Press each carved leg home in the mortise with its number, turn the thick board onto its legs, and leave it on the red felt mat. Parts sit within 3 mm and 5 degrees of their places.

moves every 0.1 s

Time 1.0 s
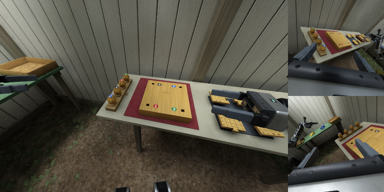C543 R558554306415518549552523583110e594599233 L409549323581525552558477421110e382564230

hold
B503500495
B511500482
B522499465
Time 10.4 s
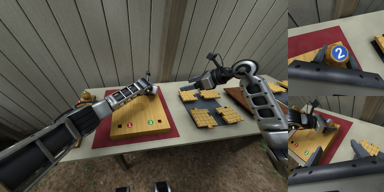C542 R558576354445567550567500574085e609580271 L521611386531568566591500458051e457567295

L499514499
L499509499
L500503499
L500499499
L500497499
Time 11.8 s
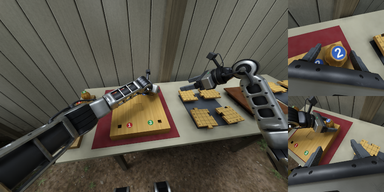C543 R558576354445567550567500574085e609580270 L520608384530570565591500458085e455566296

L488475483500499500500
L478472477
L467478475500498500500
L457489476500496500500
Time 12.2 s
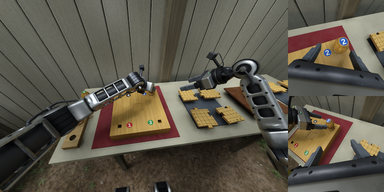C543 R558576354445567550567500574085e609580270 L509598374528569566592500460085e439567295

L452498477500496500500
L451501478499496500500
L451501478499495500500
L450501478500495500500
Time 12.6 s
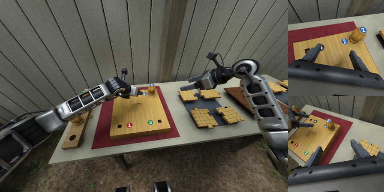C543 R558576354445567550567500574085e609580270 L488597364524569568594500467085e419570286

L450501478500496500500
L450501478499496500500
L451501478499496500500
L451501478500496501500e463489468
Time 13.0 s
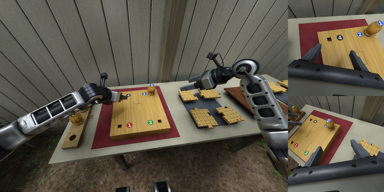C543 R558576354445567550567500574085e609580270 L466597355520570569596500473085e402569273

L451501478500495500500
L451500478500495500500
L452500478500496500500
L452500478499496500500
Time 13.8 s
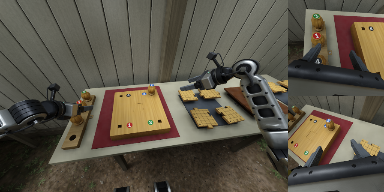C543 R558576354445567550567500574085e609580270 L423598335511570571599500485085e378550240

L460510482500496500500
L473525487
L486535494500499500500
L495535501
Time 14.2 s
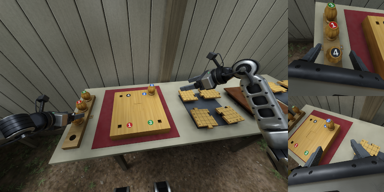C543 R558576354445567550567500574085e609580270 L413609331508570571599500488085e376545232

L500530506e504517510
L501524508e504515511
L501516506
hold
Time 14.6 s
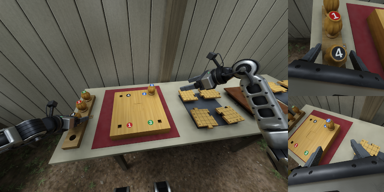C543 R558576354445567550567500574085e609580270 L414618333508570571599500488085e377551235

L500502500
hold
hold
L500500500500500501460
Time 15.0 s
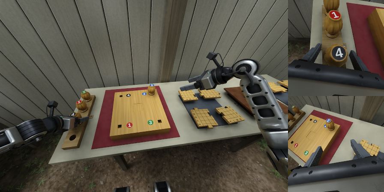C543 R558576354445567550567500574085e609580270 L413618333508570571599500489085e377551235

L500500500500500501460
L500500500500500500460
L500499500500500500460
L500499500500500500490
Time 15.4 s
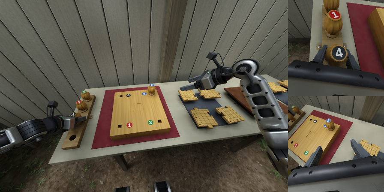C543 R558576354445567550567500574085e609580270 L414618333508570571599501489052e377551235

L500499500500500500490
L500494500500500500490
L500482500
L500469501
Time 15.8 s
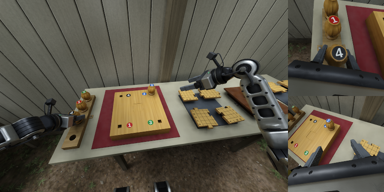C543 R558576354445567550567500574085e609580270 L414612333508570571599501489052e377550235

L501458501
L510459508
L523470519500502500500
L534483528500503499500
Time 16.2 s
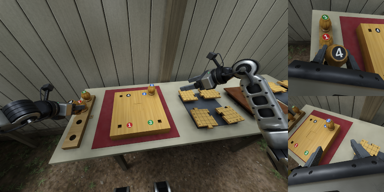C543 R558576354445567550567500574085e609580270 L420597339509570571599500487052e377547237

L538493532500503500500
L540498534500503500500e520527544
L541499534e523522544
L541499534501502500500
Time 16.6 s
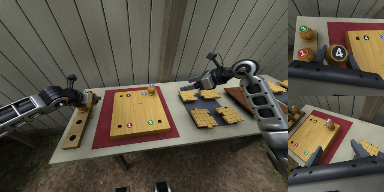C543 R558577354445567550567500574085e609580270 L438597353512570570599500483052e385559256

L541500533501503500500
L540500533500503500500
L540499533500503500500
L540499533501503500500
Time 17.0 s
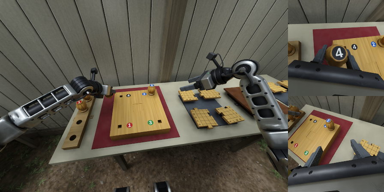C543 R558577354445567550567500574085e609580270 L456597368515570570598500478052e399565273

L540501532501503500500
L533507526500503500500
L519515516
L507515507
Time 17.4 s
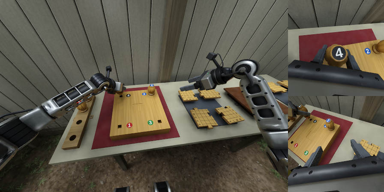C543 R558577354445567550567500574085e609580270 L467601378517570569597500475052e412567283

hold
L500502500
hold
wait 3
L499500499
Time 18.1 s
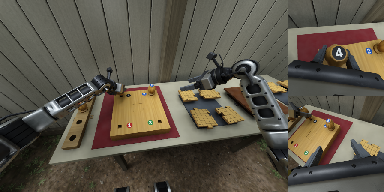C543 R558577354445567550567500574085e609580270 L468602378518570570597500475052e413568283

hold
hold
hold
L500503500
L500507500
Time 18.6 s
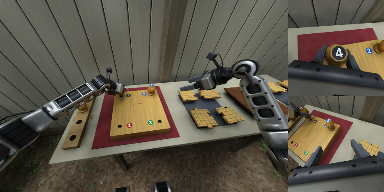C543 R558577354445567550567500574085e609580270 L467603378517570570597500475052e413569283

L500509500
L500509500
L500511500
L500514500
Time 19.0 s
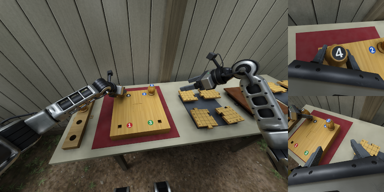C543 R558577354445567550567500574085e609580270 L467607378517570570597500475052e413570283

L501514500
L501513500
L500515499
L500520499e501504499
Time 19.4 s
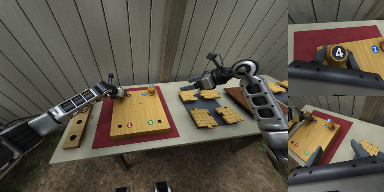C542 R558576354445567550567500574085e609580271 L467610379518569571597500475052e414572282

L500520499
hold
hold
hold
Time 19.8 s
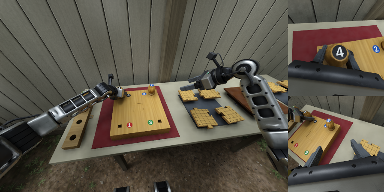C542 R558576354445567550567500574085e609580271 L467611379518568571597500475051e414571283

L500509499
L500503499
L500499499
L500496499499500500500
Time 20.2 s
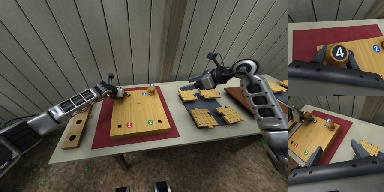C543 R558576354445567550567500574085e609580270 L467611378518570570597500475051e414571282

hold
hold
L500496500500500500533
hold
hold
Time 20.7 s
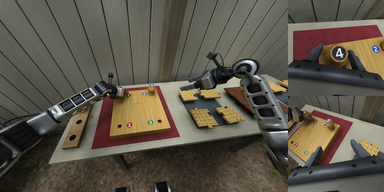C543 R558576354445567550567500574085e609580270 L467610378518569570597500475084e414571283

L500500499
L500498498
L498489493
L494479486
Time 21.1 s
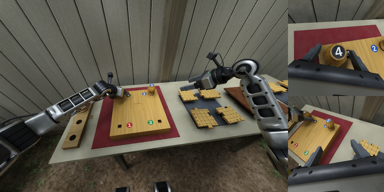C543 R558576354445567550567500574085e609580270 L467608376518570570597500475084e412570282

L485473479500502500500
L474474475500505500500
L462485477499509500500
L454497480499512500500
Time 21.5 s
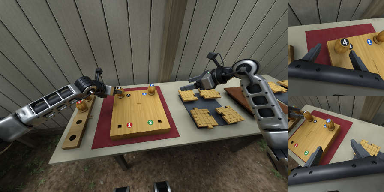C543 R558576354445567550567500574085e609580270 L457598367522570568595500468084e399565274

L450503482499512501500
L450503482499512501500
L450503482499512500500
L450503482499512500500
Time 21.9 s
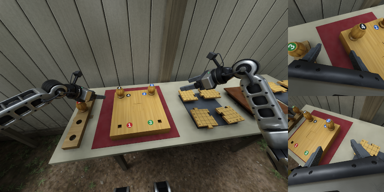C543 R558576354445567550567500574085e609580270 L435599359534571562588500452084e386557259

L450503482499512501500
L453504482499512501500
L460512486499511501500
L470522491499509500500
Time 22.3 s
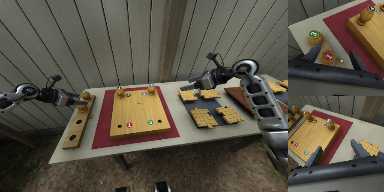C543 R558576354445567550567500574085e609580270 L414602352543572554578501438084e381554251

L487530499499506500500
L501534505
L507530508
L507522507
